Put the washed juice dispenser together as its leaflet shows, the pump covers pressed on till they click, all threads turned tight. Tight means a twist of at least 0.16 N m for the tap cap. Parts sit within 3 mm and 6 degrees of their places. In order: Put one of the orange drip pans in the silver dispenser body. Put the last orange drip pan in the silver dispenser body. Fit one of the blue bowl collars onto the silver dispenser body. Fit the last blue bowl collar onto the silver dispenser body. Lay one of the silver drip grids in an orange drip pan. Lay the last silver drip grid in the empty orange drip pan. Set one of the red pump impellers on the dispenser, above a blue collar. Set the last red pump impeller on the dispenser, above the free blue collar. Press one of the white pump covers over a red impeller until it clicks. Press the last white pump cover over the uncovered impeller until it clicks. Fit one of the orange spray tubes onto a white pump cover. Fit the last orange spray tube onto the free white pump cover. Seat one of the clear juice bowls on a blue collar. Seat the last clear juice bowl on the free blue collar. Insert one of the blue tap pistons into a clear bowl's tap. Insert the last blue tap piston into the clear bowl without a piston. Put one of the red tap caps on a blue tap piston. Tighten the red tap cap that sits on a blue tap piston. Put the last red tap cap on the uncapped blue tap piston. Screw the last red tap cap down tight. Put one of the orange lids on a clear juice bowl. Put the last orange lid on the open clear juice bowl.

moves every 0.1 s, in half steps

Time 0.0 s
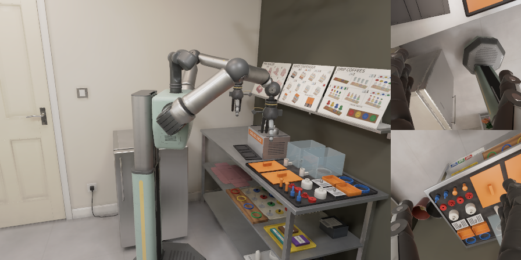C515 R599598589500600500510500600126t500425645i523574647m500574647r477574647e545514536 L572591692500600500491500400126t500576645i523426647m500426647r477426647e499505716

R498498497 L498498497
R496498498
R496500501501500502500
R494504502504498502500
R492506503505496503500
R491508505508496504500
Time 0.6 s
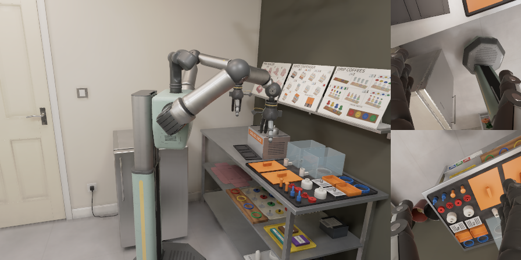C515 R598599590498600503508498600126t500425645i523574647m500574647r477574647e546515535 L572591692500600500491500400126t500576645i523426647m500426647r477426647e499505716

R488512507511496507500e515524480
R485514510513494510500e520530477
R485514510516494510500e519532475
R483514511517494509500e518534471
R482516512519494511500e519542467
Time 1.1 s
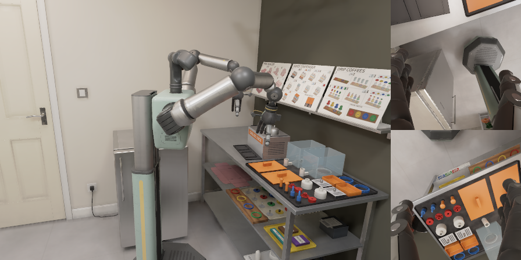C515 R595604594489598516503484599126t500425645i523574647m500574647r477574647e550523528 L572591692500600500491500400126t500576645i523426647m500426647r477426647e499505716

R480514511523492513500e520546464
R482514509524492511500e519550459
R481514508526494513500e516556456
R482512506528494513500e514560453
R484510502530494512500e510566449
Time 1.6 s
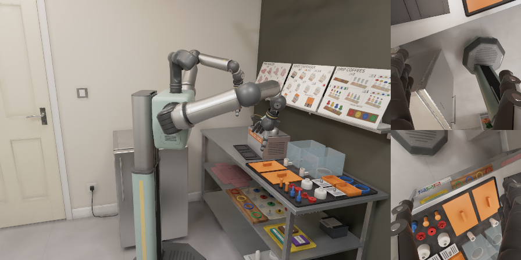C515 R590607597476590537500461592126t500425645i523574647m500574647r477574647e554537516 L572591692500600500491500400126t500576645i523426647m500426647r477426647e499505716

R488508497532496511500e506570447
R490508490533498510500e500574442
R492506483533500510500e495578443
R494504477532502508500e490580442
R498506468533504507500e481580441
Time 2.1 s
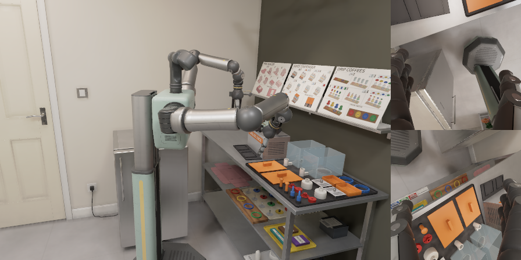C515 R588609594469572562504436577126t500425645i523574647m500574647r477574647e553557500 L572591692500600500491500400126t500576645i523426647m500426647r477426647e499505716

R500508459534506504500e472580438 L497498500
R503510449532510502500e463582437
R504512438528512500500e456576441
R505516429527514499500e444572442
R505520422526516497500e437566443
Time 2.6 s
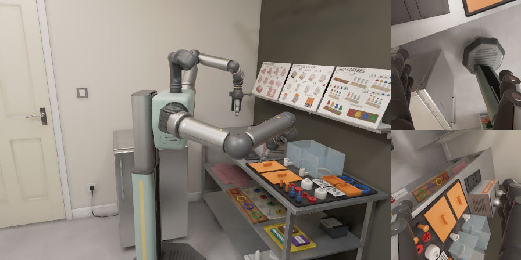C515 R590613578477552582511417555126t500425645i523574647m500574647r477574647e542578483 L572591692500600500491500400126t500576645i523426647m500426647r477426647e499505716

R502522412522518495500e428562445
R498524404518520494500e424552446
R493528398513520494500e420542451
R487528393509520493500e416532455
R481528390505522491500e411522456
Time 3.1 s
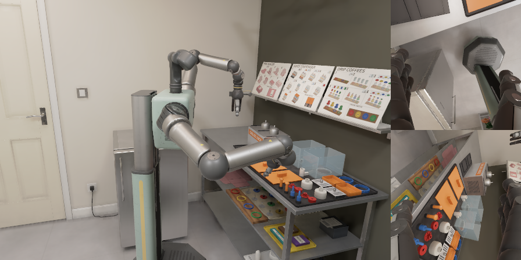C515 R589620551497541591514410541126t500425645i523574647m500574647r477574647e520591468 L572591692500600500491500400126t500576645i523426647m500426647r477426647e499505716

R476526389500520490500e412508460
R468524392494518489500e416498465
R461522396491516492500e417488469
R454520401488512492500e422476473
R450514412485508494500e431468478
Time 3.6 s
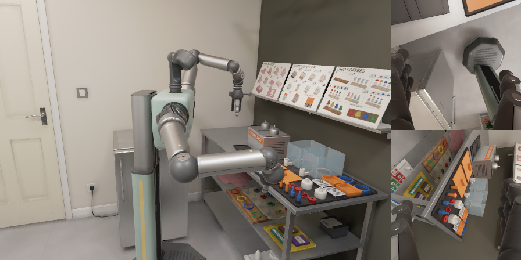C515 R581626524513545588513411544126t500425645i523574647m500574647r477574647e495589458 L572591692500600500491500400126t500576645i523426647m500426647r477426647e499505716

R445510418482506496500e437462481
R444508429482502496500e445456485
R444504439480498498500e456454489
R445500447479494499500e465448492
R450496456477492500500e475444494
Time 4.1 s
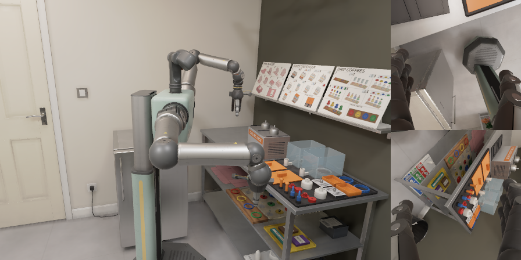C515 R567629505516560579510420559126t500425645i523574647m500574647r477574647e480575454 L572591691500600500491500400126t500576645i523426647m500426647r477426647e499505716

R450492460477490500500e480442498
R454490468477488503500e487446500
R464486470477488503500e498438504
R470488472474488506500e508432507
R482484474471490505500
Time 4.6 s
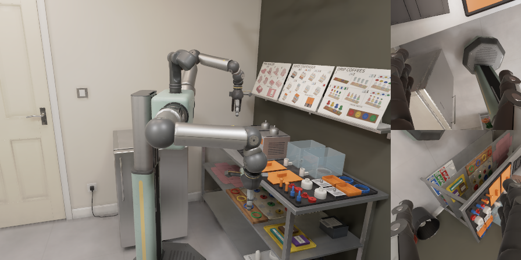C515 R557626493506578562505438578126t500425645i523574647m500574647r477574647e477558454 L572591691500600500491500400126t500576645i523426647m500426647r477426647e499505716

R492480473469492506500
R502480473469494506500
R516478475467496506500e539426523
R524478479467498503500e543436525
R529478485468500502500e545440528
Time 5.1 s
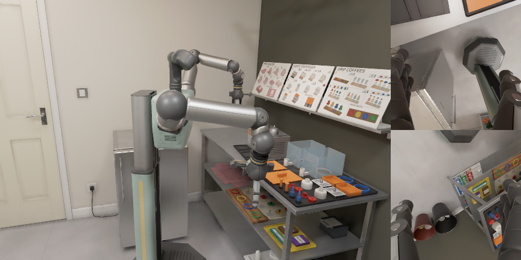C515 R560621486499593536504464593126t500425645i523574647m500574647r477574647e485538460 L572591692500600501491500400126t500576645i523426647m500426647r477426647e499505716

R532478492471500502500e546446530
R534480498473498501500e548454531
R535484503476498499500
R533486507479498499500
R533488510482498499500
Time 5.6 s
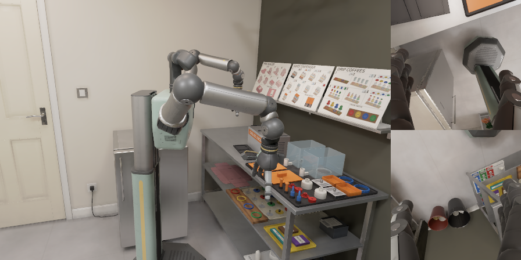C515 R570617486498599514502486599126t500425645i523574647m500574647r477574647e498525468 L572591692500600500491500400126t500576645i523426647m500426647r477426647e499505715

R531492514485496497500
R527494514488496497500
R520496515489498499500e532490518
R518496514490498497500e528494516
R514498512493498498500e522494515
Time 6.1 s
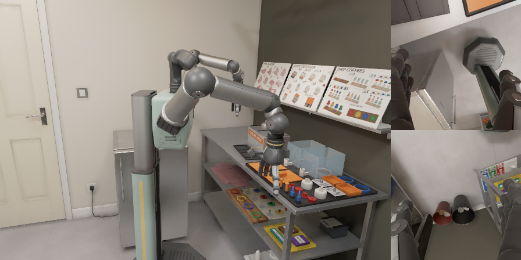C515 R577616489499600503500497600126t500425645i523574647m500574647r477574647e506521474 L572591692500600500491500400126t500576645i523426647m500426647r477426647e499505716

R512498511494498499500e520494512
R506498508
R502498503499498498500
hold
hold
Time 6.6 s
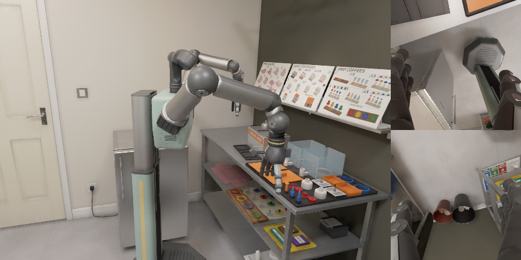C515 R579616490500600500498500600126t500425645i523574647m500574647r477574647e509520476 L572591692500600500491500400126t500576645i523426647m500426647r477426647e499505716

hold
hold
R497498502
R496498501
hold
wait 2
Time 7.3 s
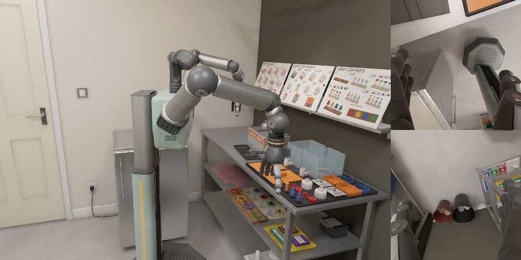C515 R579616490500600500498500600126t500425645i523574647m500574647r477574647e508520475 L572591692500600500491500400126t500576645i523426647m500426647r477426647e499505716

B501499502
B503498508
R498498501 B506495517
B509493527
B512491536
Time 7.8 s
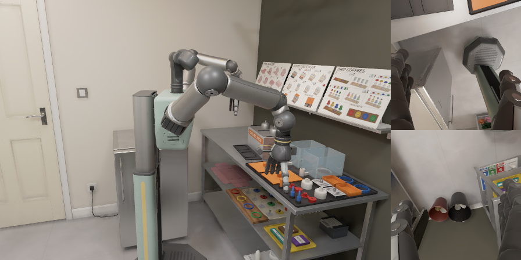C515 R588616495500600500492500600126t500425645i523574647m500574647r477574647e517520476 L569591696500600500497500400126t500576645i523426647m500426647r477426647e496505715

R499500498 B515488544
B518486551
B521485559
B522484564
B524482570
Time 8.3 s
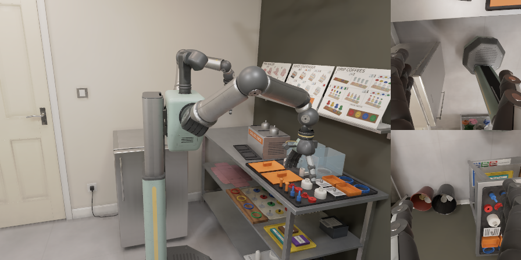C515 R619616516500600500471500596126t500425645i523574647m500574647r477574647e551520481 L557591707500600500519500402126t500576645i523426647m500426647r477426647e482505711

B526481575
B528480579
B528480580
B528480579
B529479581
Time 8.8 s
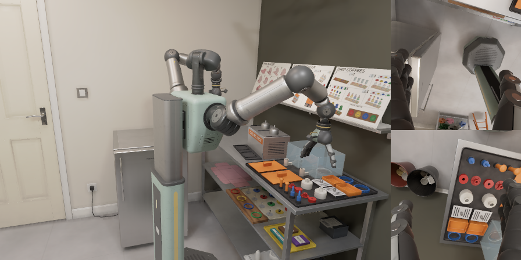C515 R652616554500600500444500583126t500425645i523574647m500574647r477574647e597520500 L536591718500600500547500412126t500576645i523426647m500426647r477426647e464505700

B528479581
B527480578
B526482573
B525482570
B522484564
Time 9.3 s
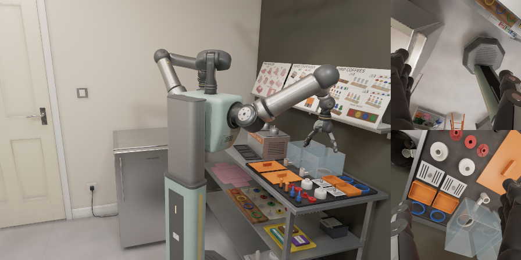C515 R672616598500600500423500563126t500425645i523574647m500574647r477574647e635520532 L514591723500600500570500429126t500576645i523426647m500426647r477426647e450505685

B520485558
B517487551
B515488545
B512491535
B509493526
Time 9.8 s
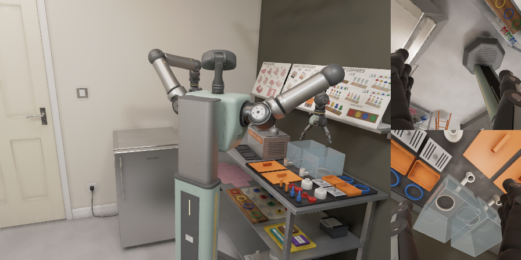C515 R677616626500600500413500549126t500425645i523574647m500574647r477574647e653520557 L501591723500600500581500441126t500576645i523426647m500426647r477426647e443505673

B506495518
B503497509
hold
hold
hold
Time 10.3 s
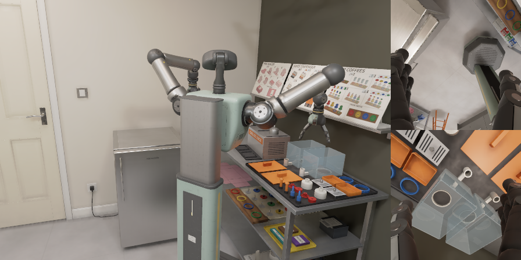C515 R678616630500600500412500547126t500425645i523574647m500574647r477574647e656520562 L499591723500600500582500443126t500576645i523426647m500426647r477426647e442505671

hold
R507510487500506500500
R518520471500512497500t500504500i500496500m500496500r500496500
R530534451502522496500t500507500i500493500m500493500r500493500
R540544435503528495500t500510500i500490500m500490500r500490500
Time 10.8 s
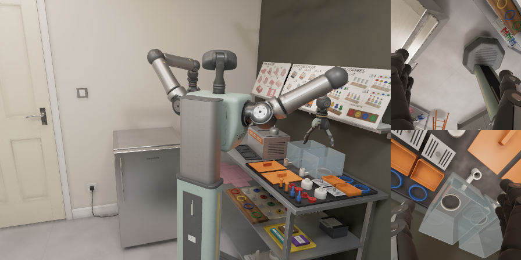C515 R683622623502600501418501558121t500429645i523568647m500568647r477568647e658523557 L499591723500600500582500443126t500576645i523426647m500426647r477426647e442505671

R547550427503532495500t500510500i500489500m500489500r500489500
R547552424502532493500t500509500i500489500m500489500r500489500
R548552426502532493500t500508500i500489500m500489500r500489500
R548550426504534492500i500489500m500489500r500489500
R550548425505534493500t500506500i500489500m500489500r500489500
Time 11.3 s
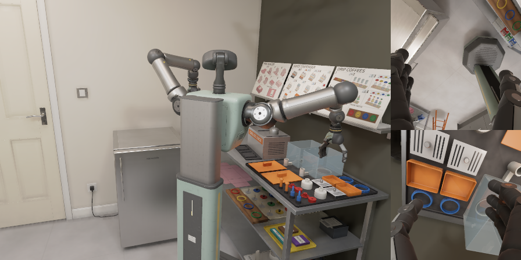C515 R695635605507600503438503578096t500440646i523554647m500554647r477554647e661537540 L499591723500600500582500443126t500576645i523426647m500426647r477426647e442505671

R550548425505532493500t500507499i500489499m500489499r500489499
R550552427505532493500t500508500i500489500m500489500r500489500
R546558433505532493500t500509499i500489500m500489500r500489500e497552464
R544564437503532495500t500509499i500489500m500489500r500489500e496532475
R542566444503528495500t500510500i500488500m500488500r500488500e498528484
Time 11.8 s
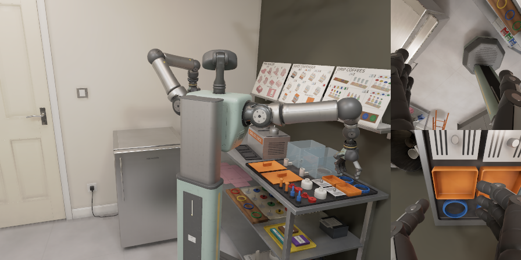C515 R710652584513599504466500594067t500451645i523536647m500536647r477536647e660552527 L499591723500600500582500443126t500576645i523426647m500426647r477426647e442505671

R537566450503518495500t500510500i500488500m500488500r500488500
R530560458t500510500i500488500m500488500r500488500
R523544471t500510500i500488500m500488500r500488500
R512530483t500511500i500488500m500488500r500488500
R504512492t500512500i500495500m500495500r500495500
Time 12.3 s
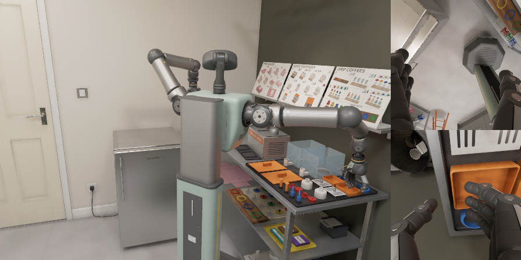C515 R717666576515599505471500596037t500465645i523519647m500519647r477519647e661560525 L499591723499600500582500443126t500576645i523426647m500426647r477426647e443505671

R499502496t500512500i500494500m500494500r500494500
Rt500512500i500497500m500497500r500497500
Rt500513500
Rt500504499i500497499m500497499r500497499
Rt500512496i500493498m500493498r500493498
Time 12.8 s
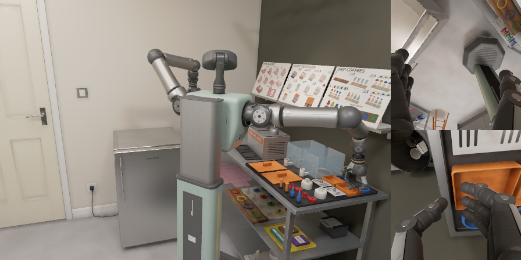C515 R717666576515599505471500596018t500479645i523515646m500515646r477515646e661561525 L499591723499600500582500443126t500576645i523426647m500426647r477426647e443505671

Rt500502500i500500499m500500499r500500499
Rt500502500i500499500m500499500r500499500
Rt500508497i500497499m500497499r500497499
Rt500499501i500502501m500502501r500502501
Rt500501500i500501500m500501500r500501500
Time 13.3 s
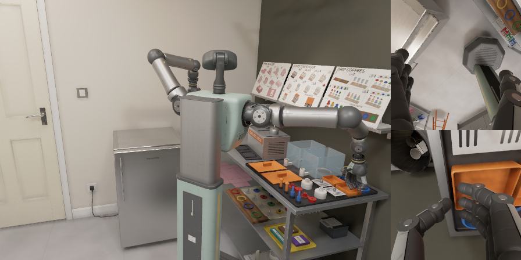C515 R717666576515599505471500596010t500485643i523512646m500512646r477512646e661561525 L499591723499600500582500443126t500576645i523426647m500426647r477426647e443505671

Rt500497502i500504501m500504501r500504501
Rt500499501
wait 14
R496496501
hold
hold
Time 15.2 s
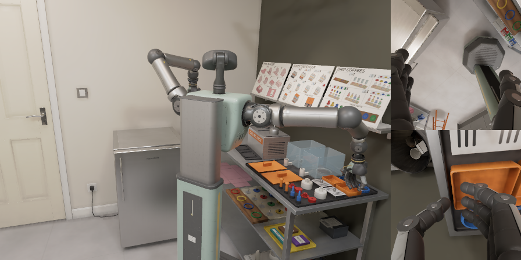C515 R717666577515599505471500596015t500483645i523515646m500515646r477515646e661561525 L499591723499600500582500443126t500576645i523426647m500426647r477426647e443505671

hold
R499512496
R499526493
R498532494
R498526497
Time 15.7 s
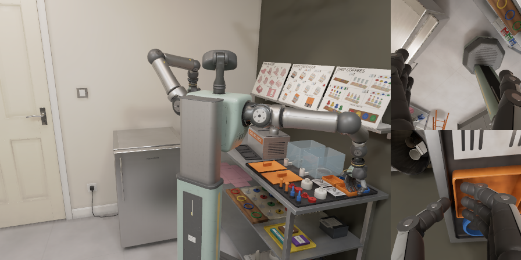C515 R717672576515599505471500596015t500483645i523515646m500515646r477515646e661566524 L499591723499600500582500443126t500576645i523426647m500426647r477426647e443505671

R497514500
hold
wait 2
Rt500501500i500499500m500499500r500499500
Rt500504500i500496500m500496500r500496500
hold
